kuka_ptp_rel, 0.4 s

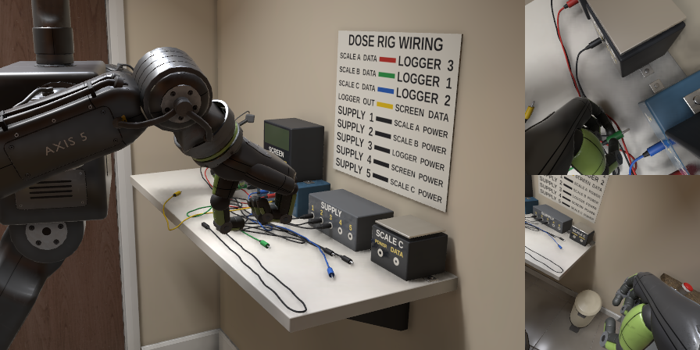R joints 97 118 -75 122 117 -71 -7, 279 -420 262, 0 23 -97, 96 26 6, 10, tips 18 29 106, 17 65 108, 6 43 74, -10 40 66, -21 39 60. L joints 87 82 -107 84 86 -61 115, 442 535 35, 35 -50 -79, 19 -79 58, 0, tips 18 -36 107, 19 -56 109, 6 -45 62, -10 -42 56, -22 -42 51. Torso joints 455. Base. Camera 146 -1071 504, 21 94 -25, 98 -22 1

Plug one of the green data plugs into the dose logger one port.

R: GRIP(10.2)
L: PTP_REL {A1 -1.75, A2 -4.89, A3 0.46, A4 -7.22, A5 2.43, A6 1.33, A7 -2.66}
